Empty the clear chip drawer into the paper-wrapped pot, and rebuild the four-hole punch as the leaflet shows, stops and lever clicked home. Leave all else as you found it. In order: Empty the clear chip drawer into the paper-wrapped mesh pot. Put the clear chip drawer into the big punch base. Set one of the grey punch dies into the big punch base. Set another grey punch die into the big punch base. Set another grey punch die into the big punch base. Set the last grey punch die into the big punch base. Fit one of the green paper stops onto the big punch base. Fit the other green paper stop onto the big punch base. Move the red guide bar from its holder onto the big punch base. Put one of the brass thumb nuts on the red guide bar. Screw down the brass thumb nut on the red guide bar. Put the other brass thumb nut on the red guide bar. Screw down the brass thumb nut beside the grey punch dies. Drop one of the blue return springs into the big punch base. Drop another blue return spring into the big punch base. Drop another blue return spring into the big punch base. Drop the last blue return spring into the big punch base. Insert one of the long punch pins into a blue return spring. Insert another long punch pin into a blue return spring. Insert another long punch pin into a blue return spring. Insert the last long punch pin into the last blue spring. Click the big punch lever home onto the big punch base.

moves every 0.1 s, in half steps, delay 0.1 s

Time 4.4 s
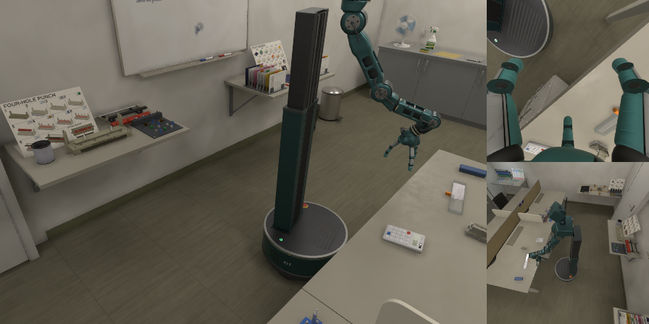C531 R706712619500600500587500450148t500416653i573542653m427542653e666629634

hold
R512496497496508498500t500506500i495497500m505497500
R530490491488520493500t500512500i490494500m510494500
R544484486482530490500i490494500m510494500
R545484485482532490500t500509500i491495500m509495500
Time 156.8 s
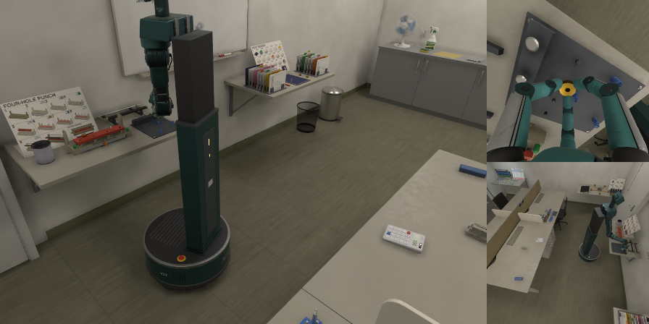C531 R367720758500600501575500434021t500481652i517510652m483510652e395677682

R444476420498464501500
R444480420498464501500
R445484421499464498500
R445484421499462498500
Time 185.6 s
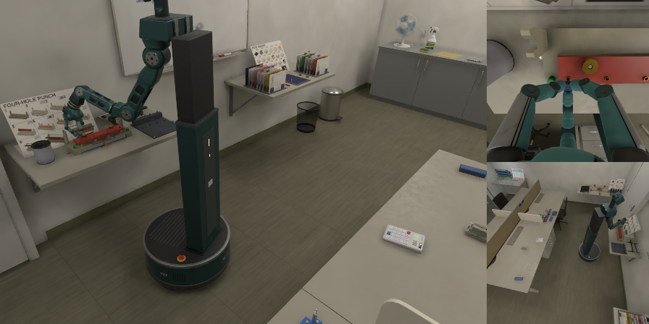C531 R281710666500600500596500528010t500487652i511507652m488507652e360672659

R500502500500500500500
R500502500
hold
hold
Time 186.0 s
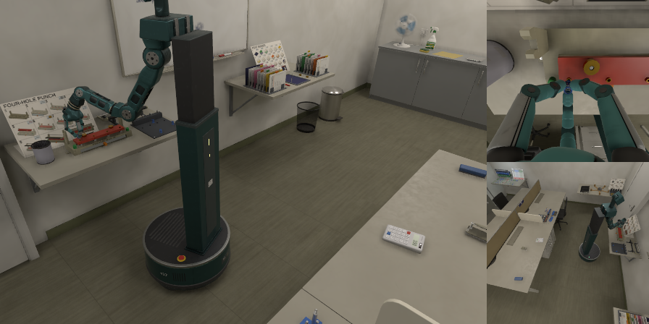C531 R281710666500600500596500528010t500487652i511507652m488507652e360672659

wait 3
R500502500
R501504502
R501508502
R499510503
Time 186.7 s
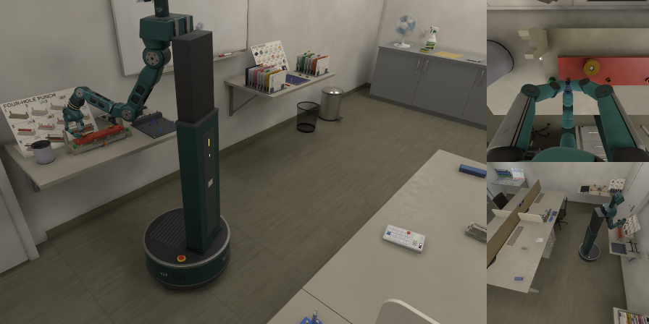C531 R281711666500600500596500528010t500487652i511507652m488507652e360672659

R499510503
R501508502
R502510499
R500510500
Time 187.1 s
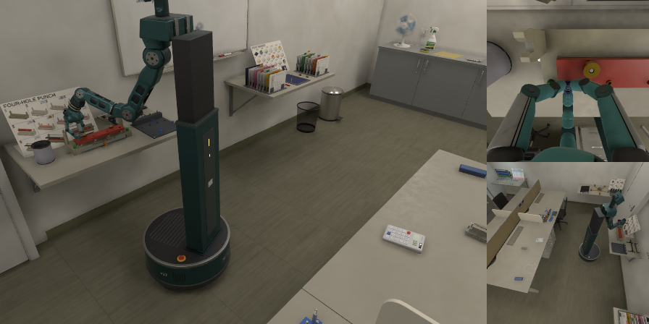C531 R281713666500600500596500528010t500487652i511507652m488507652e361672659

R500508500
hold
hold
Rt500504498i495497497m505497497
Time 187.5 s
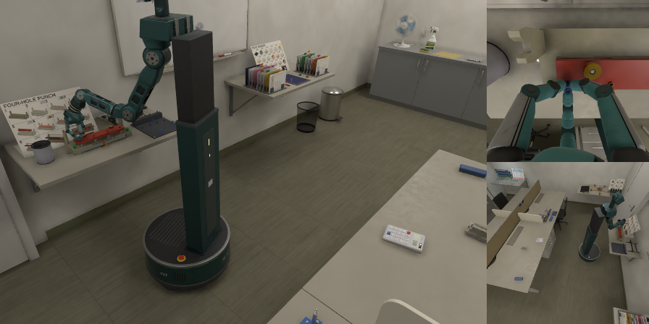C531 R281714666500600500596500528010t500487652i511507652m488507652e361672659

Rt500501500i499500500m501500500
Rt500499500i501500500m499500500
Rt500498500i501501500m499501500
Rt500498500i502501500m498501500
Rt500497500i502501500m498501500
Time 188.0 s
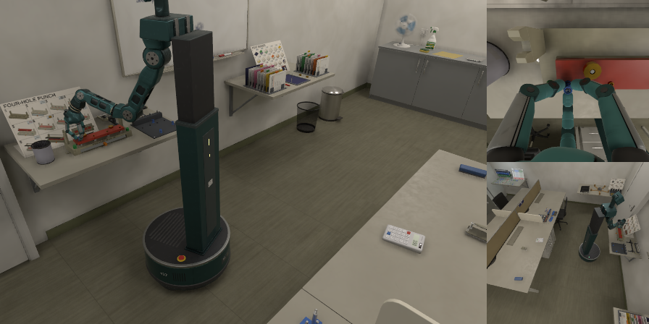C531 R281714666500600500596500528014t500485652i513508652m486508652e361672659

Rt500497500i503502500m497502500
Rt500497500m498501500
Rt500498500
hold
R501488502t500499500
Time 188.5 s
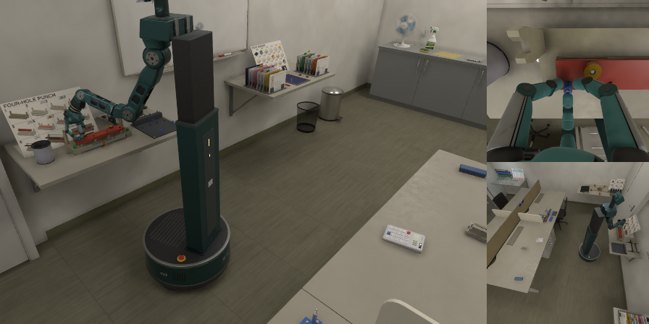C531 R281714666500600500596500528020t500481653i516509652m484509652e361672659

R504468502
R522458512500504500500
R553468530500510500500
R578488545500516500500
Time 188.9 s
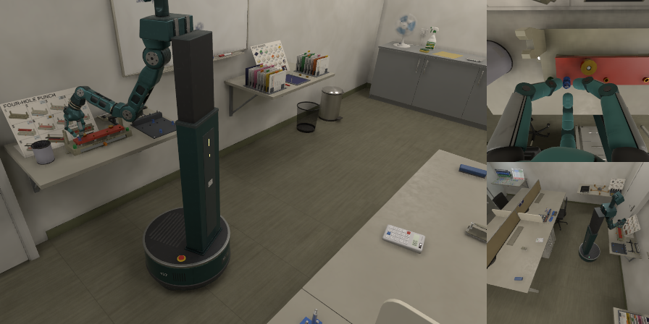C531 R284708668500600500597500526021t500481653i516509652m484509652e363673659

R590502552500518500500m499500500
R591510553499520498500
R594512554501520497500
R595512556501520497500t500502499i498499499m502499499
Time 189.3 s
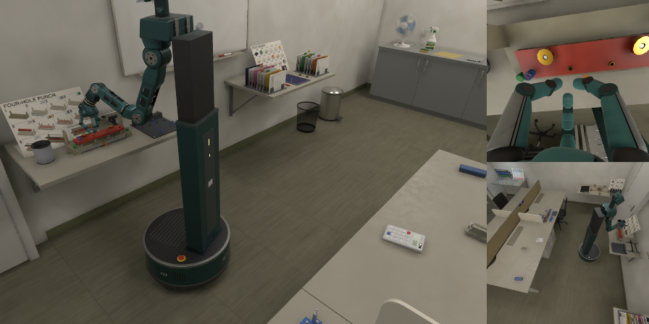C531 R305709680499600500599501511021t500481653i516509652m483510652e378679660

R595512556502518499500t500506498i493496497m507496497
R595512556500518500500t500501500i499499500m501499500
R597512555500520500500t500503499i496498499m504498499
R597512555501520497500t500498501i503502502m497502502
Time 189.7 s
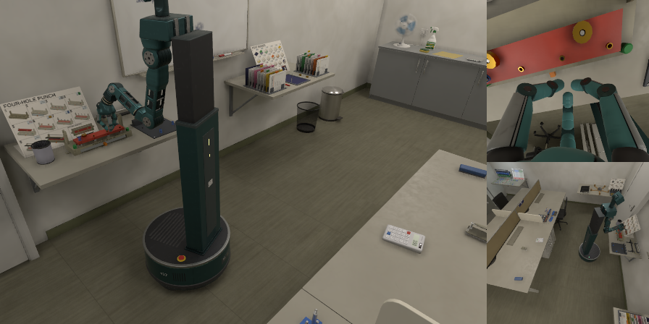C531 R324711691499600500600501498014t500484652i513507651m487508651e392683658

R595512556501520497500
R595512556502520499500
R596512557502520499500
R595512556501520497500
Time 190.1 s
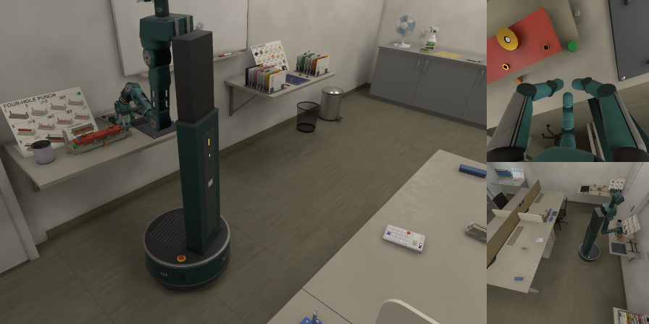C531 R341713701499600500599501485018t500483652i515509653m485509652e400684654

R596510557499520498500
R596510557500520500500
R597512555502518499500
R594514554501518497500
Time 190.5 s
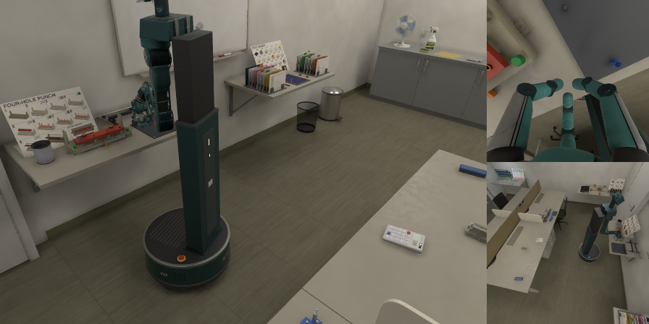C531 R364716714499600500595501470018t500483652i515509653m485509652e403684652

R590512552501518497500
R572516542501514497500
R542526525502510499500
R518526513
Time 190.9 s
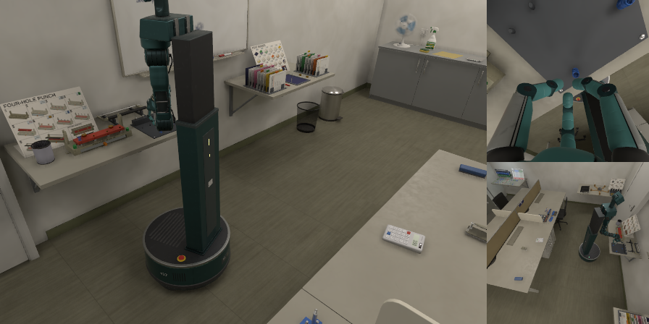C531 R378719723499600500592501461018t500483652i515509653m485509652e403684654

R505516504
hold
hold
hold
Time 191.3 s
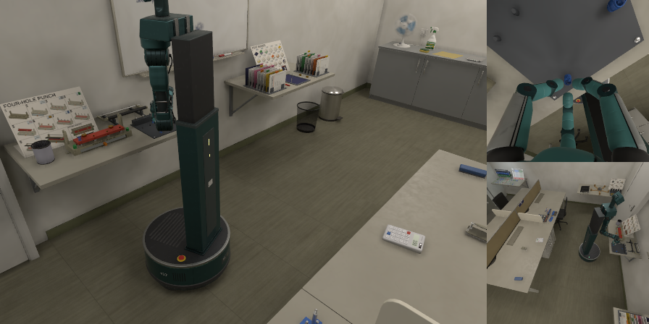C531 R379721723500600500592500460018t500483652i515509653m485509652e403684654

hold
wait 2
R500514500
R500528500
R499534498
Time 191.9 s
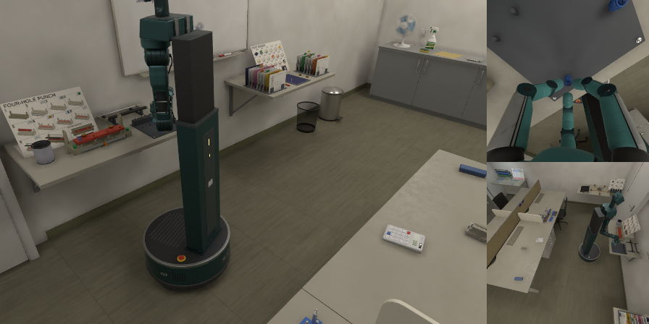C531 R379725723500600500592500460018t500483652i515509653m485509652e403684653

R499528498
R500518500
hold
hold
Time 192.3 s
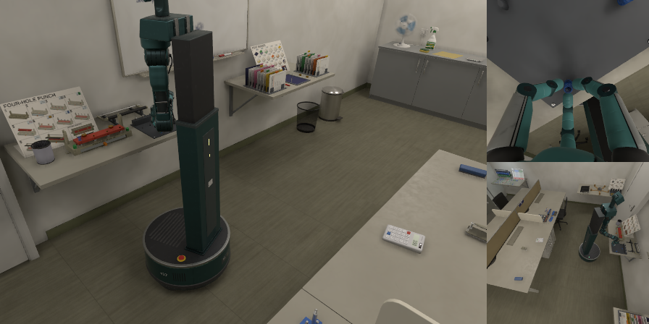C531 R379728723500600500592500460018t500483652i515509653m485509652e403684652

Rt500502500i497498500m502499500
Rt500504500i495497500m504498500
Rt500505500m504497500
Rt500505500i495497500m505497500
Rt500501500i497499499m502499499
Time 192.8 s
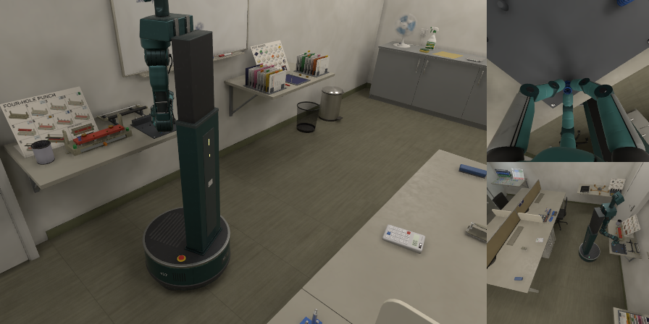C531 R379728723500600500592500460011t500486653i512507654m487507653e403684652

Rt500504498i493496496m506496496
Rt500507496i489494493m510494494
Rt500509495i488493493m511494493
R499496498i489494493
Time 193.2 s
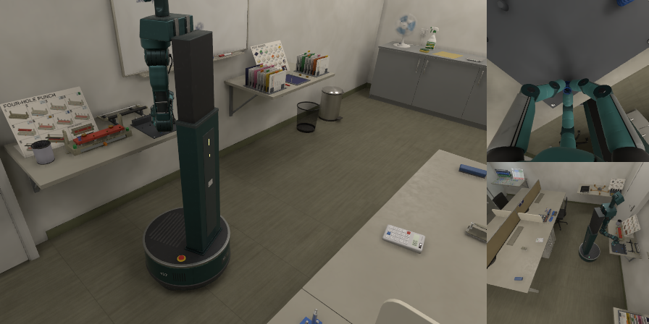C531 R379728723500600500592500460010t500487652i511506653m488507652e403684652

R492480495500498500500
R482464490500496500500t500507496
R453460478500488500500m510494495
R426466462500482500500
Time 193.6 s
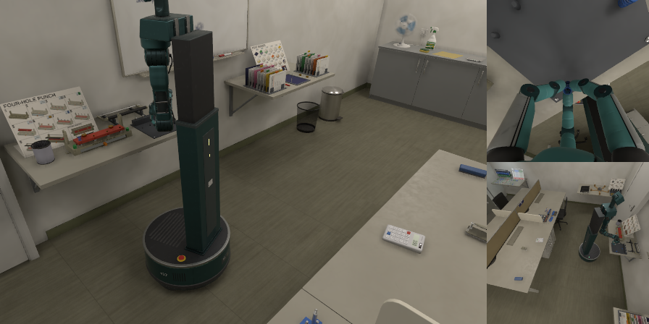C531 R372722720500600501594500465010t500487652i510506652m488507652e403684652

R408474452500478500500
R401478449498478501500
R399480450498476501500
R399480450498476501500
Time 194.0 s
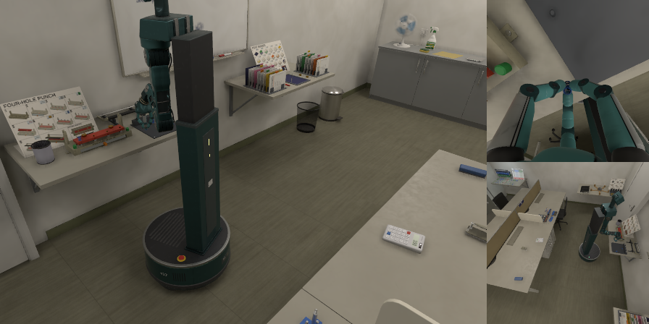C531 R352717710500600500598500481010t500487652i510506652m488507652e402684653

R400482448498476501500
R398482449500476500500
R398482449500476500500
R398480449499476503500
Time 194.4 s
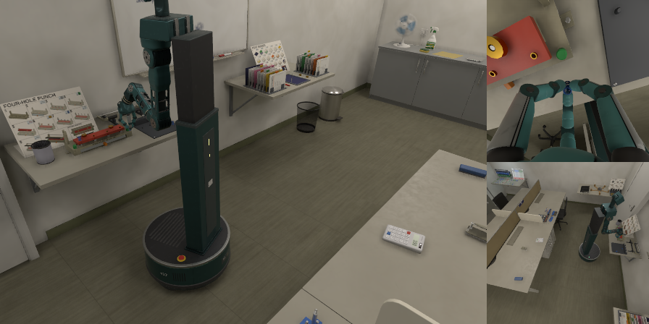C531 R334714700501600501600499496010t500487652i510506652m488507652e395683658

R401480449499476503500
R401480449498476501500
R399482450498476501500
R399482450498476501500
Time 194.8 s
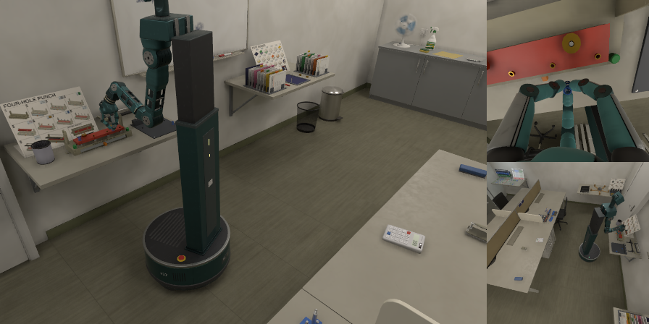C531 R311709689501600500599499515010t500487652i510506652m488507652e382680662

R402482451499478503500
R412486454499480503500
R439502468498486501500
R469518484500492500500
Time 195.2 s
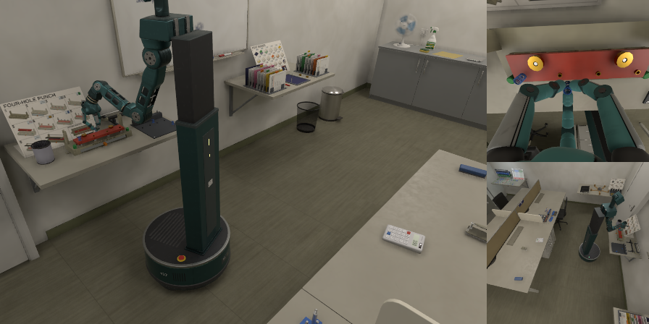C531 R296708681500600500596500527010t500487652i510506652m488507652e370676663

R490518495
hold
R503502501
Ri490494494m510493494
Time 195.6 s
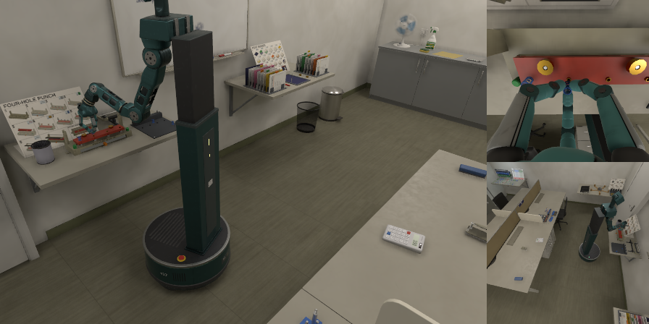C531 R295710680500600500596499528010t500487652i510506652m488507652e369676663

hold
hold
hold
R498502501
R499506503
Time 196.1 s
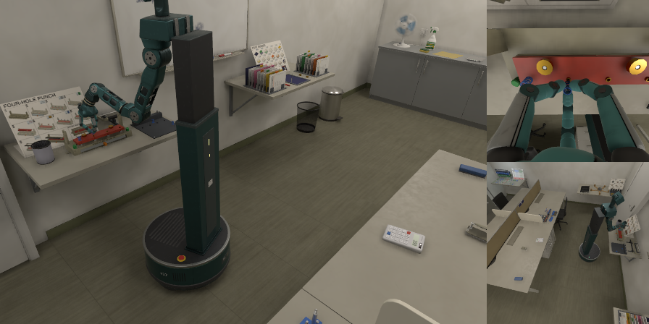C531 R295710680500600500596500528010t500487652i510506652m488507652e369676663

R500508504i490494495m510493495
R502510503m510493495
R501510502m510493495
R500510500m510493494
